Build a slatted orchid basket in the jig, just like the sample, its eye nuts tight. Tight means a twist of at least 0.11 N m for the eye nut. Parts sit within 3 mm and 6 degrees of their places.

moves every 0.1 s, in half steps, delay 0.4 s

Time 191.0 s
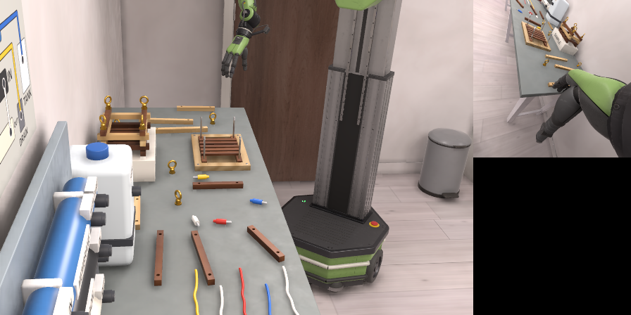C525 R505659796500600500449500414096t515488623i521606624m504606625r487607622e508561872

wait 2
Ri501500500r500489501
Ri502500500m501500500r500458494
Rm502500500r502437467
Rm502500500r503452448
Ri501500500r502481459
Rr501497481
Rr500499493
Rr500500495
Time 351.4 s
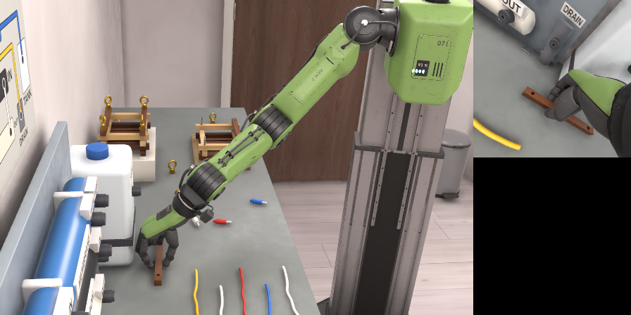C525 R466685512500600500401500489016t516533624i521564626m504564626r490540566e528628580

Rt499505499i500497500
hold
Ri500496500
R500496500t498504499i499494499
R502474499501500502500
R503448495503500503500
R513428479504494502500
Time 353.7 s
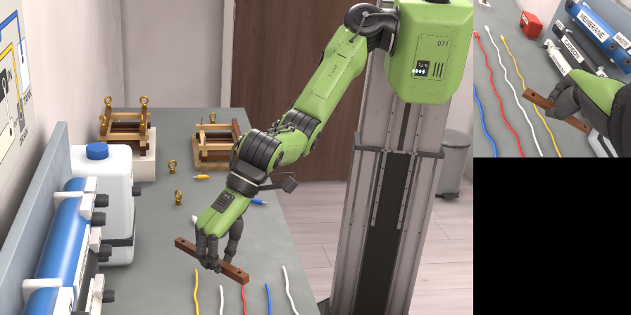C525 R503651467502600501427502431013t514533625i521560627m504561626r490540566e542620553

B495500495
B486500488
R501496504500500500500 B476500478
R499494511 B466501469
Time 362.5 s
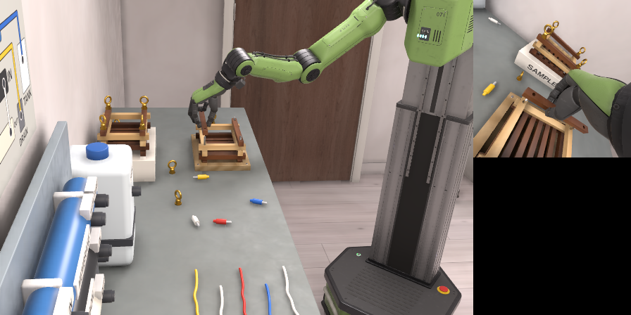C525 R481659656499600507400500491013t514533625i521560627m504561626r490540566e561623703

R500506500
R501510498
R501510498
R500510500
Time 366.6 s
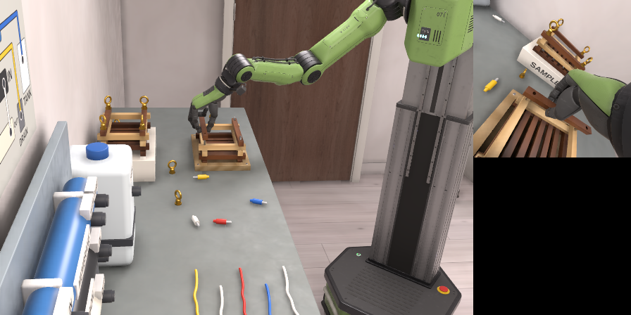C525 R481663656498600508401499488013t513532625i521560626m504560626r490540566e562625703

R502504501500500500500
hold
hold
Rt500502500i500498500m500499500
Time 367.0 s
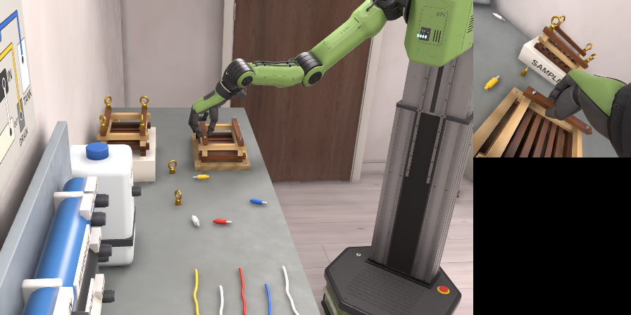C525 R481667656498600506401498489013t514532625i521560626m504560626r490540566e563626704

R500498500t500499500i500499500m500499500
R500496500t500498500i500501500m500501500
R500490500t500497500i499503500m500503500
R500476500t500496500i499504500m500504500
R502462494t500494499i500508499m500507499
R515458476500494500500t501494499i502508499m501506499
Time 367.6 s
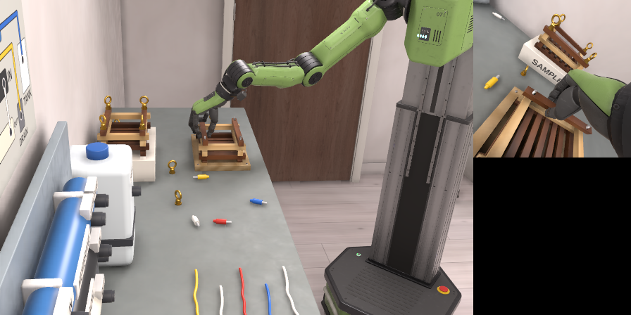C525 R481668656498600506401498489014t514531626i521560627m504561627r490540566e563626704

R527464451501486498500t501496499i503505499
R540482430499478497500t501499500m501501500
R548496418499474497500i502500500m501500500
R549504414497474497500
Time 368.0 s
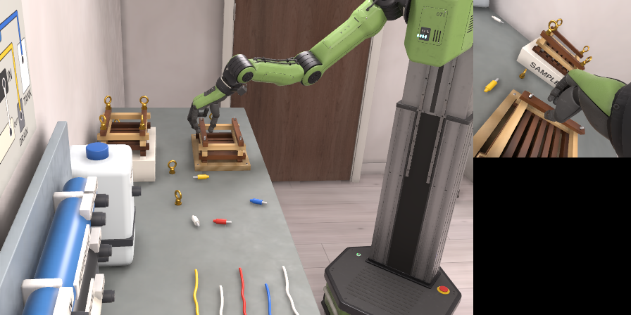C525 R481662656497600507401498489026t514526625i520567626m504567626r490540566e563626704

R551504415497474497500
R555504417496474498500i500499500
R554502419496474498500
R551500426496476498500
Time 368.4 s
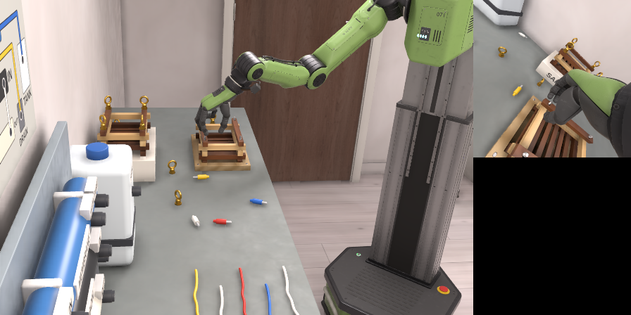C525 R490659641498600506404500473031t514524625i523570626m506569626r490540566e565626698

R544498438496480500500
R526498463
hold
R501500498
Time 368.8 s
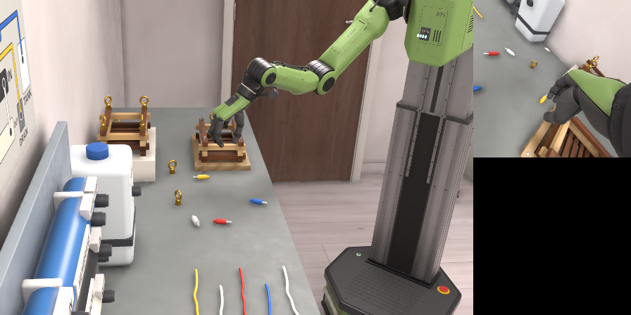C525 R502660624499600503411500455030t515524625i524569626m506569626r490540566e571628689

hold
R501500498500500500500
hold
hold
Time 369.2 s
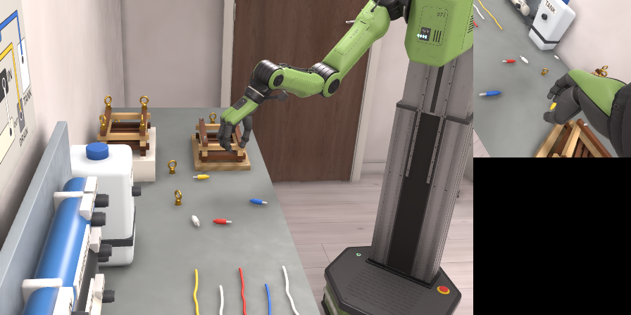C525 R506659618498600501414499449030t515524625i524569626m506569626r490540566e574629685

R503502499
hold
hold
hold
B503500500
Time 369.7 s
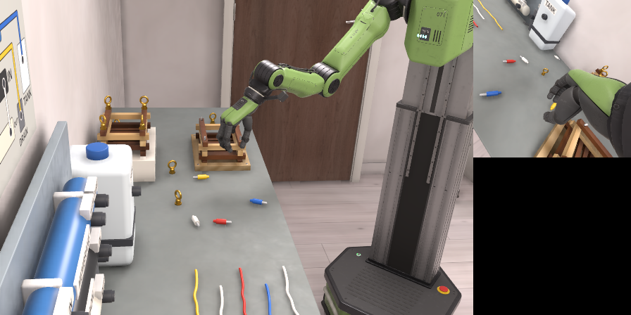C525 R506659617499600501414499449030t515524625i524569626m506569626r490540566e574629684

B513500498
R498500499 B527500496
B541500494
B551500492
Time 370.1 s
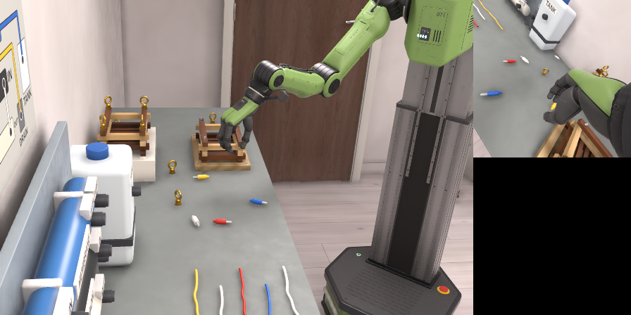C525 R507660617499600501414499449030t515524625i524569626m506569626r490540566e574629684

B558499490
B561499490
B561499491
B558500493
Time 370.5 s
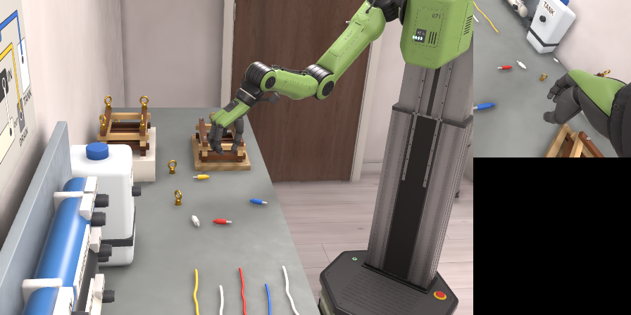C525 R498659609498600501414499450030t515524625i524569626m506569626r490540566e568629677

B550500493
B539500494
B526500495
B512500498
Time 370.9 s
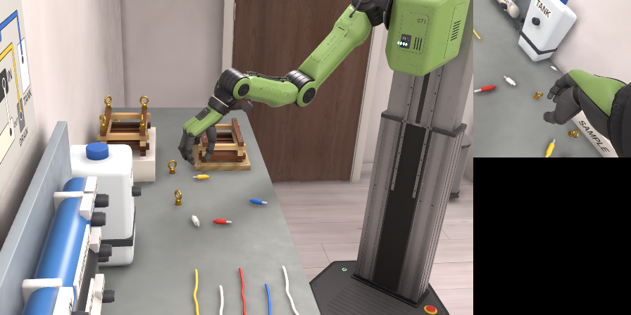C525 R480659593499600501412499452030t515524625i524569626m506569626r490540566e552629660

hold
hold
hold
hold
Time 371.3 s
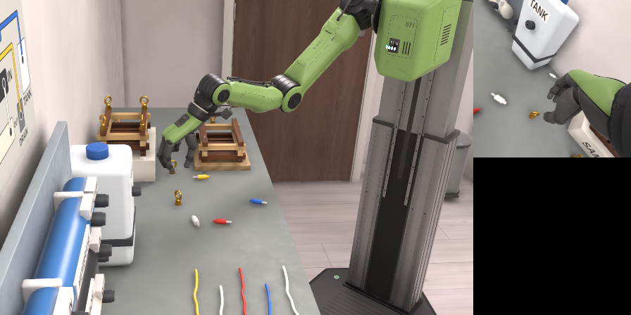C525 R469660584499600502411500454030t515524625i524569626m506569626r490540566e541629648

hold
hold
hold
R501524498
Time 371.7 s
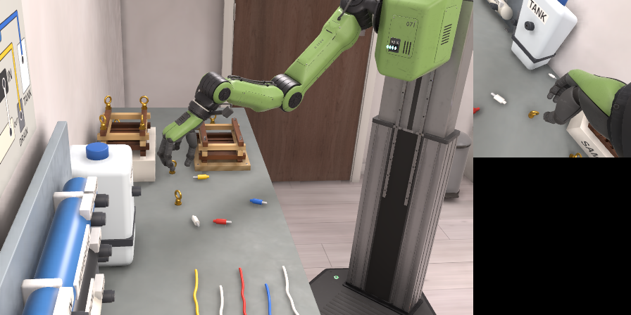C525 R469659584499600501411499454030t515524625i524569626m506569626r490540566e541629647

R499548496498500499500
R500556494
R500542494498500499500
R501524496
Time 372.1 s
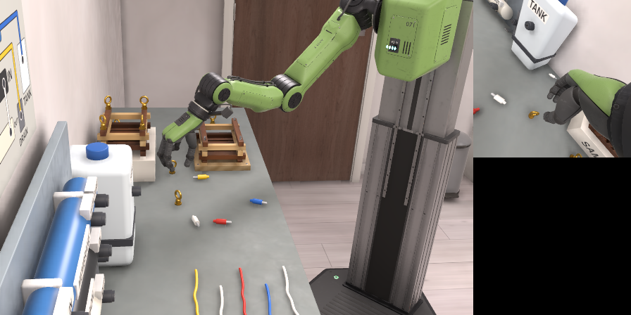C525 R469660584499600501411499454030t515524625i524569626m506569626r490540566e541629647

hold
hold
hold
hold
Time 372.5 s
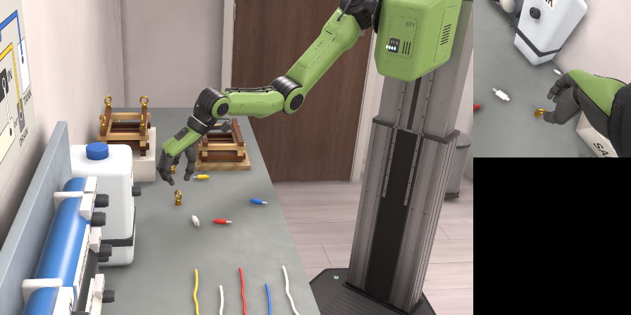C525 R469670583500600500411500454030t515524625i524569626m506569626r490540566e542630647

hold
R499498502
hold
R499500502
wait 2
R500524500
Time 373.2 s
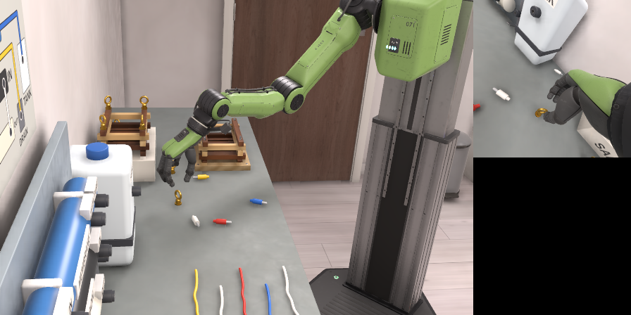C525 R469670583500600500411500454030t515524625i524569626m506569626r490540566e542630647

R500550500501498498500
R502562501
R500558500500498500500
R500548500
R502532501
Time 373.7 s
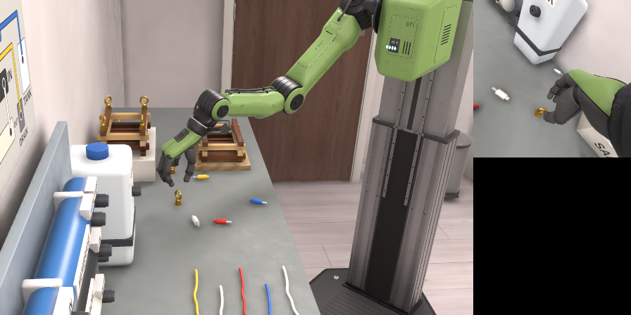C525 R469672583499600500411499454030t515524625i524569626m506569626r490540566e542630647

R502516501500500500500
hold
hold
Rt500506500i500494500m500495500
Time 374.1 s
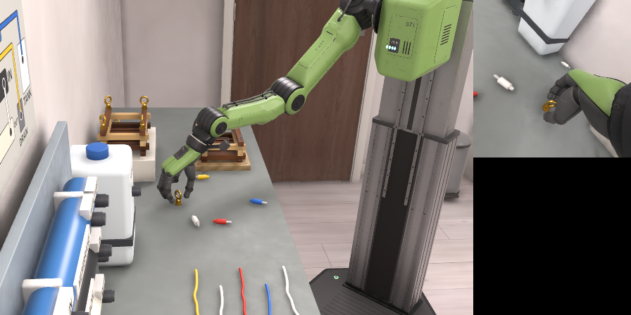C525 R469684583500600500412501452030t515524625i524569626m506569626r490540566e543630647

hold
Rt500506500i500493500m500494500
Rt500506500i500493500m500494500
Rt500506500i500493500m500494500
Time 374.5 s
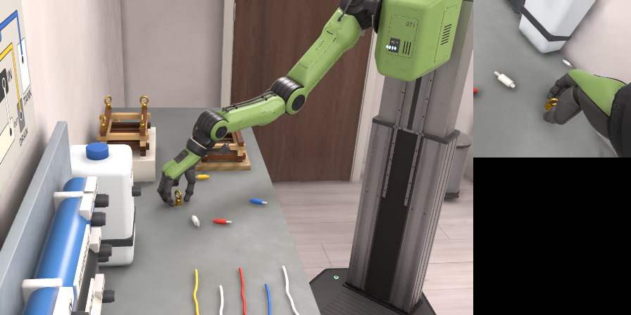C525 R469686583500600500412500452030t515524625i524569626m506569626r490540566e543630646

Rt500506499i500492499m500494499
Rt500506499i500492499m500494499
Rt500501499i500497499m500495499
Rt501505499i499497499m500499499
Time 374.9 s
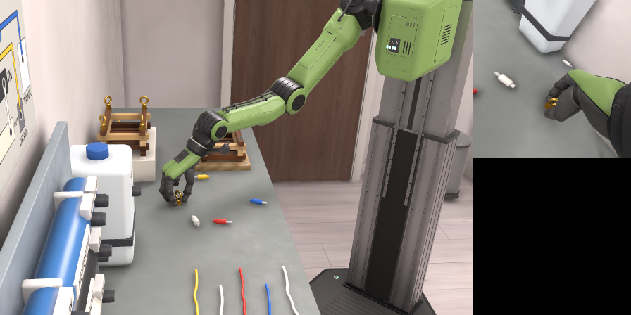C525 R469686583500600500412500452014t515532625i524561626m506561626r490540566e543630646

Rt501510497i498496498m500498498r500500498
Rt502514496i498495498m500496498r500500497
Rm500495498r500500497
Ri499494498r500500497
